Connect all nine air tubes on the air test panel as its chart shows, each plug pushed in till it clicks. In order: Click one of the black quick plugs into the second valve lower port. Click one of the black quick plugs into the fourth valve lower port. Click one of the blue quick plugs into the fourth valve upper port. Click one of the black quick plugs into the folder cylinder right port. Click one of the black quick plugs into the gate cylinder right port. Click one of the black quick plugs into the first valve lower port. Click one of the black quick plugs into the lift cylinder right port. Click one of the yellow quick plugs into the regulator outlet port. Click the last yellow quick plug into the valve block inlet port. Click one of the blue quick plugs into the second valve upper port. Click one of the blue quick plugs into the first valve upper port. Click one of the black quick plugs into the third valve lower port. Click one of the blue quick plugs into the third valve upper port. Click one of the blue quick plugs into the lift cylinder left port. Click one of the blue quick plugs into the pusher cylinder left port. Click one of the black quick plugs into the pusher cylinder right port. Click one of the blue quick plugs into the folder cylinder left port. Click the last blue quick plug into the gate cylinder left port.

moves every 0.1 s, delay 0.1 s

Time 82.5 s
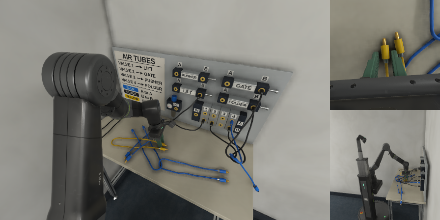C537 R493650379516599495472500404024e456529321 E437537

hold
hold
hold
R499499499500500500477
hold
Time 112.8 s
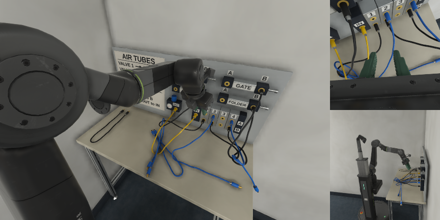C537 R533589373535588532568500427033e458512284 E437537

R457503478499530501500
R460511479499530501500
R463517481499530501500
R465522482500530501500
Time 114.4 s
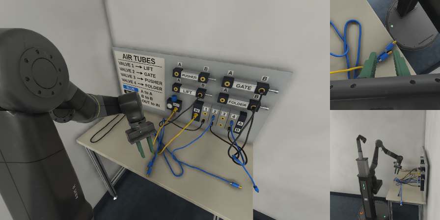C537 R479629346522591464414500449033e447516299 E437537

R498520499501521501500
R498515499501515501500
R498508499501508500500
R499502499
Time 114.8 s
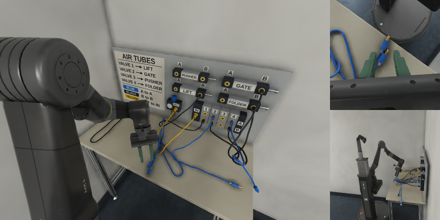C537 R477638345508591460402500478033e450520306 E437537

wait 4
R500500499
hold
hold
R500499499
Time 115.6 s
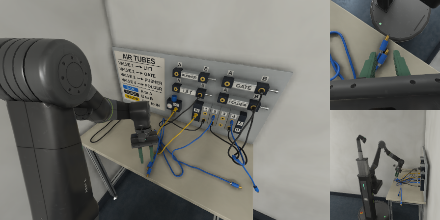C537 R477639345508591460402500480033e450520307 E437537

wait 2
R501503495
R502508490
R503512484
R504515482
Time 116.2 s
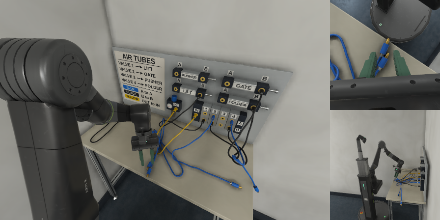C537 R478641343508591460402500480033e450520307 E437537

R504517485
R503518489
R501516494
R500512498
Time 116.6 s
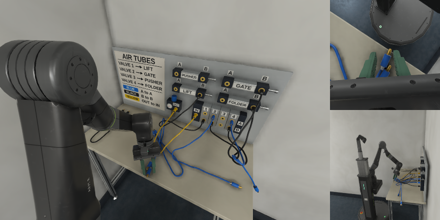C537 R480648337508591460402500481033e452521309 E437537

R501506500
R504502500
R506500502
R506500503
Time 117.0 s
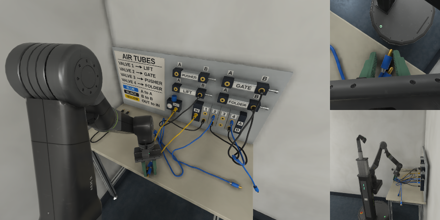C537 R481651337508591460402500480033e453523312 E437537

R503500505
R500500506
R498500506
R498500504
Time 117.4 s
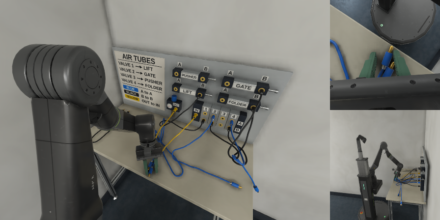C537 R482651339508591460402500481033e453523313 E437537

R498500502
hold
hold
R499500500500500500467
hold
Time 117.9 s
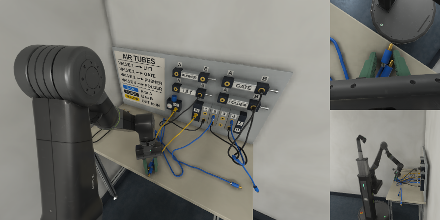C537 R481651340508591460402500481033e453524313 E437537

hold
hold
hold
hold
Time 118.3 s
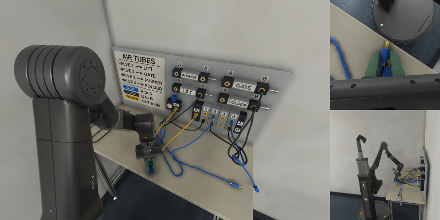C537 R481651340508591460402500481020e453524314 E437537

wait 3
R500500499500500500510
R500500499500500500505
hold
hold
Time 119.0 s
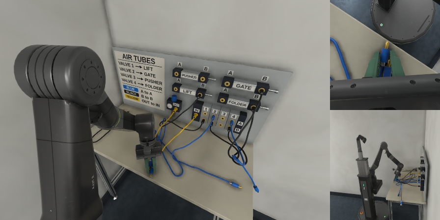C537 R481651340508591460402500481019e453524313 E437537

hold
hold
hold
R500500498
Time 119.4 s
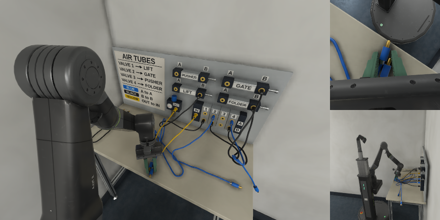C537 R481651340508591460402500481024e453524314 E437537

R500500497
R500500496
R500500496
hold
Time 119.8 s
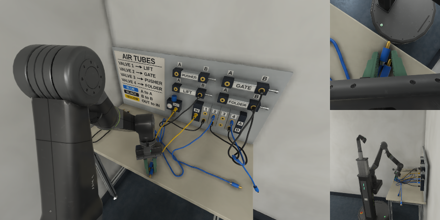C537 R482651340508591460402500481024e453523313 E437537

R500500498
hold
hold
hold
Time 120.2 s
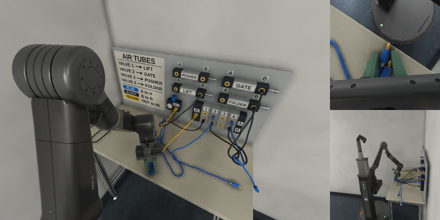C537 R482651339508591460402500481024e453523313 E437537

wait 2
R500500497
R500500496
R500500496
hold
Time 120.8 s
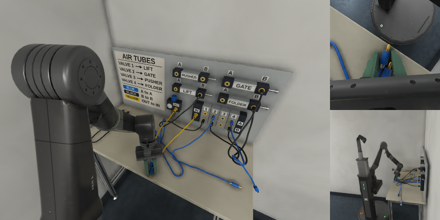C537 R482651338508591460402500481024e453523313 E437537

hold
R500500499500500500476
hold
hold
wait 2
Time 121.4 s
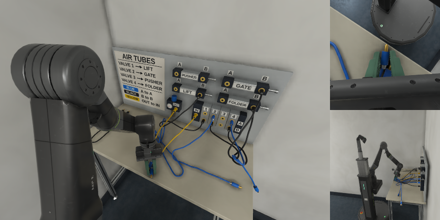C537 R482651338508591460402500481014e453523312 E437537

hold
hold
hold
R501487500
R505474500500498500500
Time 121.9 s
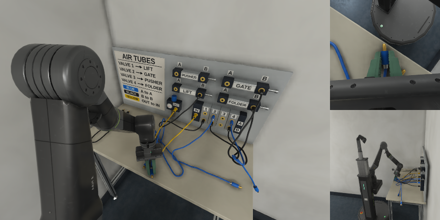C537 R482651338508591460402500481014e453523312 E437537

R516464500501495499500
R527460500500491499500
R535459503500486498500
R538462505501482497500
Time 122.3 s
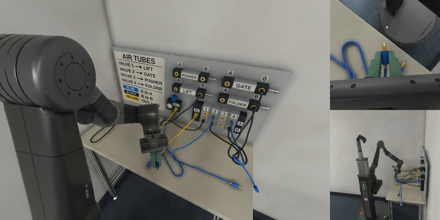C537 R490635339512591461404501471014e454518303 E437537

R539467508501477496500
R538472510502473496500
R536477512502471496500
R535480512503470496500
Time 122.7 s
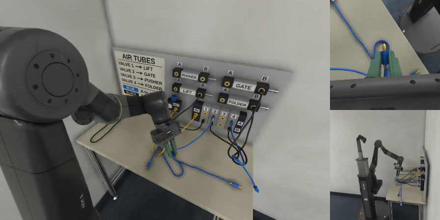C537 R507622343529591471421506440014e455515294 E437537

R533481513503470497500
R531482513504471497500
R529484514504471497500
R526487516504471498500
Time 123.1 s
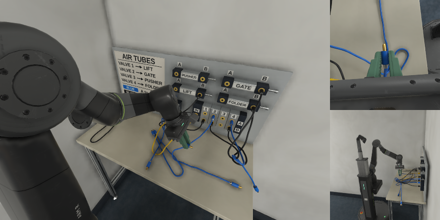C537 R522614348541591491454512412014e456513288 E437537

R521490518505471499500
R516494519505471499500
R512497520505471499500
R510499521504471500500
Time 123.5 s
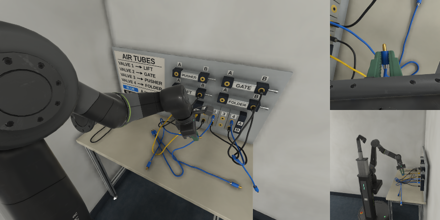C537 R530610356541590515495518402014e458512284 E437537

R509500521504471500500
R508500521504471501500
R506500520504471501500
R506500520504471502500
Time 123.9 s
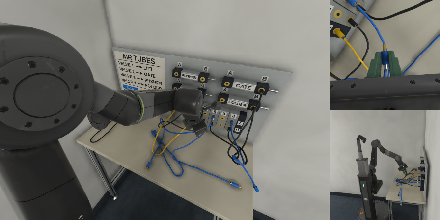C537 R535611366529589536536524410014e461513286 E437537

R506500520503471502500
R506500520503470503500
R506501519503470503500
R507501520503472503500
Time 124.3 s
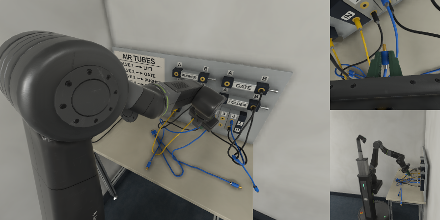C537 R538611375508587548569530434014e469516291 E437537

R510506527502478502500
R513511532501485502500
R513512529501492501500
R510508521
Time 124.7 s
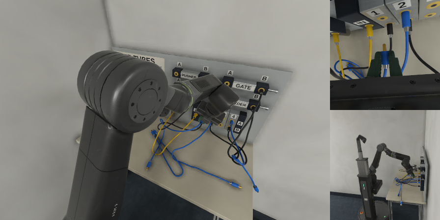C537 R543615387490586550584534457014e481524301 E437537

R504503511
hold
hold
hold
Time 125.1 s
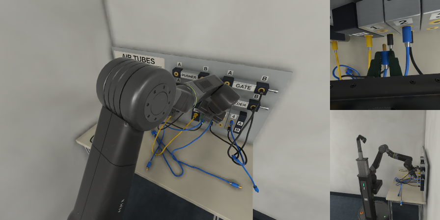C537 R545616391490586551584534458014e485528306 E437537

hold
hold
hold
R498499500
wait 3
R501499506
R504499512
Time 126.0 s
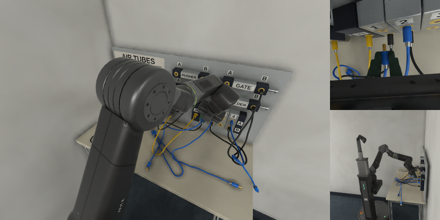C537 R545616391490586551584534458014e485528306 E437537

R504499513
R504499510
R503498508
R502500506
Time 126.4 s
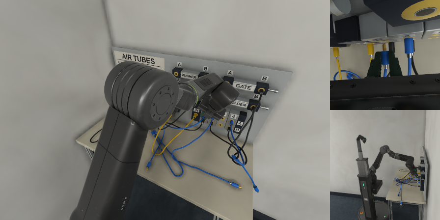C537 R547616396490586550584534458014e487531309 E437537

R501499503
R499499501
hold
hold
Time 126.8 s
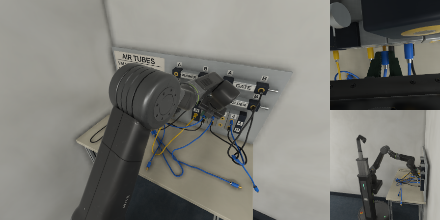C537 R548616398490586550584534458014e488532311 E437537

R503499508
R506499515501500499500
R505499513
hold
hold
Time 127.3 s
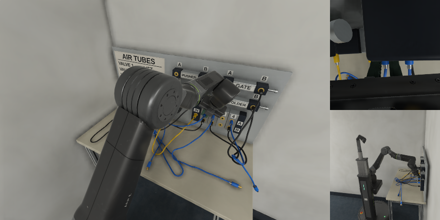C537 R549616401490586549584534458014e489534314 E437537

hold
R500499504
R499499500
hold
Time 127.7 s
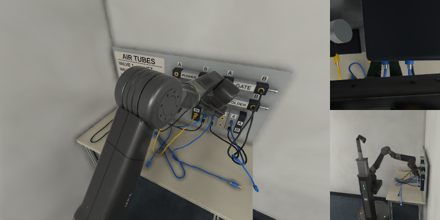C537 R549616400490586550584534458014e489534313 E437537

R499499500
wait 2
R499499500501500500510
R499499500501500500506
hold
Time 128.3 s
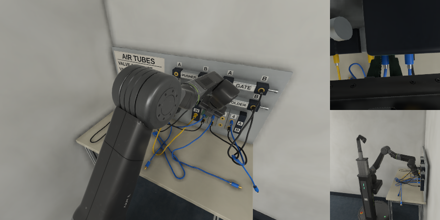C537 R549616400491586551584534458014e488533312 E437537

R499499500
R499499499
R498499497
R497499496
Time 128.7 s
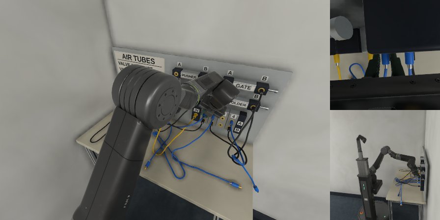C537 R549616400490585551584534458020e488533312 E437537

hold
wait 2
R499499500500500500481
hold
hold
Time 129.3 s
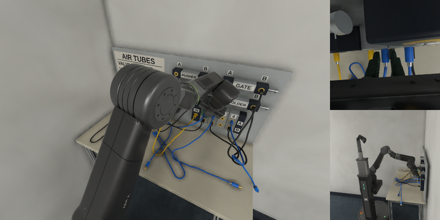C537 R548616399490585551584534458020e488532311 E437537

hold
hold
hold
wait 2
R501499504
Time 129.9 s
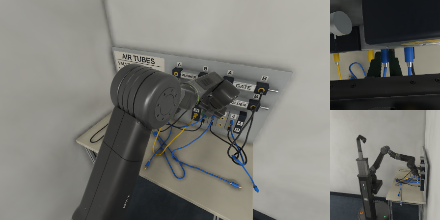C537 R548616399491585551584534458014e488532311 E437537

R503499507
R503499508
hold
hold
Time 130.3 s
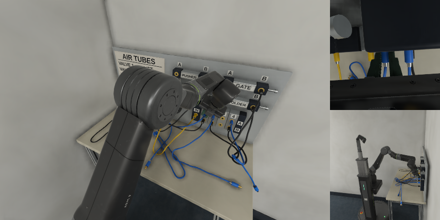C537 R549616400489586550584534458014e489534313 E437537

R500499502
R498499498
R497499497
hold
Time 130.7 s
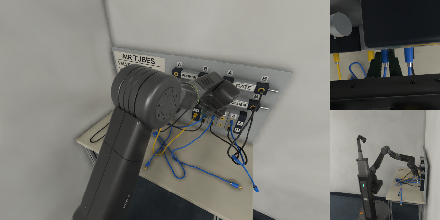C537 R549616399490586551584534458014e488533311 E437537

hold
R498499498500500500519
hold
hold
hold
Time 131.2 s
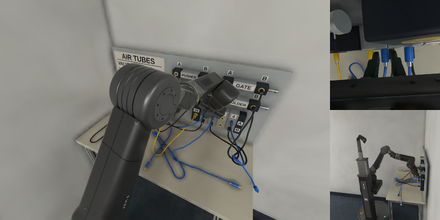C537 R548616398491585551584534458032e488532311 E437537

R498497498
R498489491499500499500
R497478481499500498500
R487469475499499497500
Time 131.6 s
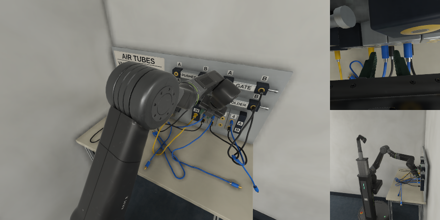C537 R548613396492586551584533458033e487531309 E437537

R474465475498499497500
R458474487498500496500
R447486500498500496500
R441494508498499497500
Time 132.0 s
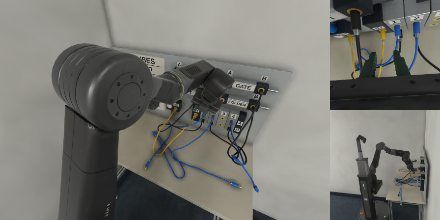C537 R535601389496587549586528458033e476521299 E437537

R441496510498499497500
R440497511498500497500
R440497512499500497500
R441499514499499497500
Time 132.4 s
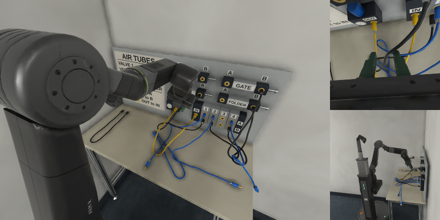C537 R510600393500589546587523457033e462516294 E437537

R442501516499499497500
R444504519499499497500
R445507521498499497500
R447510524499500497500
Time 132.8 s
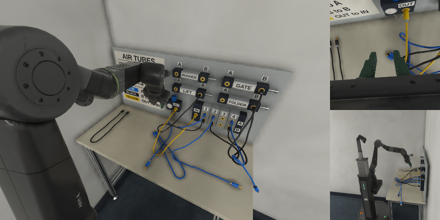C537 R486601401504589545589517458033e453514294 E437537

R449512527499500497500
R450513529499499498500
R452515531499499498500
R455518532499499497500
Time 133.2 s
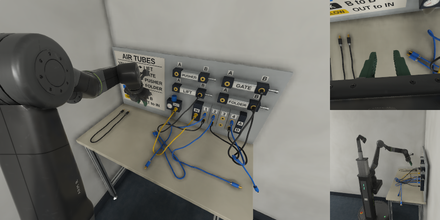C537 R464607413507590542590513458033e446518302 E437537

R456520533499499497500
R457520534499500497500
R457520534499500497500
R458522534500499497500
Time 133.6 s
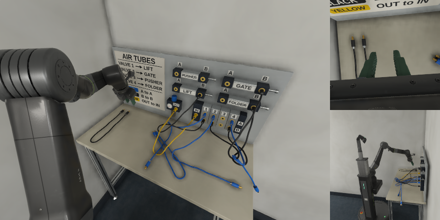C537 R446615428512591540590507458033e437526317 E437537

R461525532500499497500
R470533524499499497500
R481539515499499497500
R492536506
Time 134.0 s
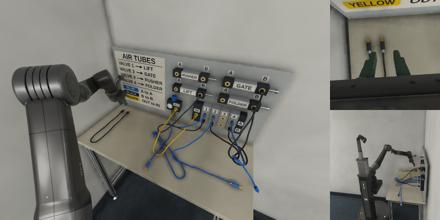C537 R431628440516591539591502459033e428538331 E437537

R497527501500500499500
R500514499
R501504499
hold
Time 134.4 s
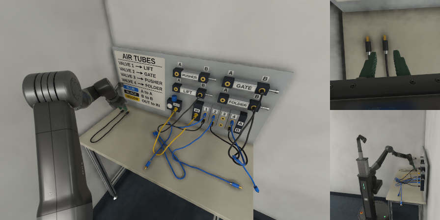C537 R429638441517591538591500459033e425544336 E437537

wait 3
R501499498
R502499498
hold
hold
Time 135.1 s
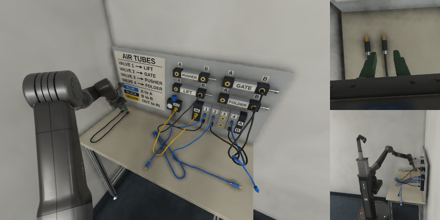C537 R430638441517591538591500459033e425544336 E437537

hold
R501505504
R503512509500501500500
R504520511
R503523509
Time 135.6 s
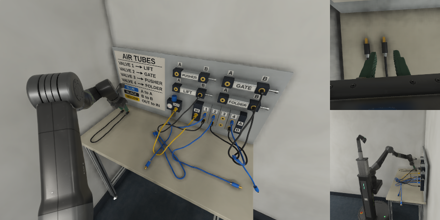C537 R430641443518591538591500458033e425547339 E437537

R502521505
R502515502
R501507500
hold
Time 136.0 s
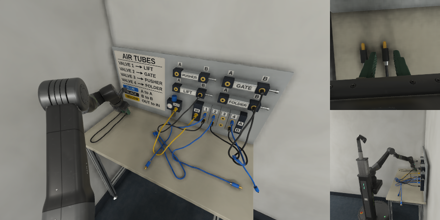C537 R431650446518591538591500458033e425553343 E437537

hold
hold
R500499498500500500468
hold
hold
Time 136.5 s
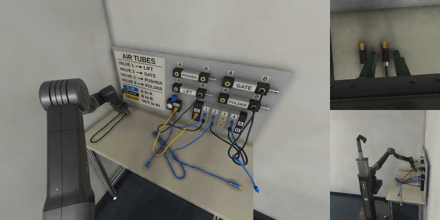C537 R431651446518591538591500458033e425553343 E437537

hold
hold
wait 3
R501486497
R502472494
